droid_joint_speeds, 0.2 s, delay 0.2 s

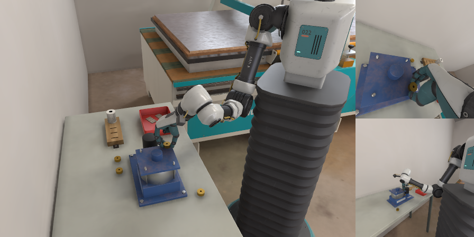R joints 17 4 97 -34 -104 67, 443 -353 140, 0 0 -100, 18 -98 0, 20, tips 13 28 124, 24 63 126, 6 62 125, -10 41 57, -22 41 51. Torso joints 457. Base. Camera 1114 104 754, -72 -44 -53, -52 86 -1

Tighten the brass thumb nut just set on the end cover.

[-0.46, 0.73, 0.61, 1.58, 0.61, -1.35, 0.68, 0.005, 0.000, 0.000, -0.001, 0.006, 0.000, 0.000, 0.012, 0.000, 0.000, -0.004, 0.027, -0.001, -0.005, 0.013, 0.000, 0.000, 0.000, 0.00]
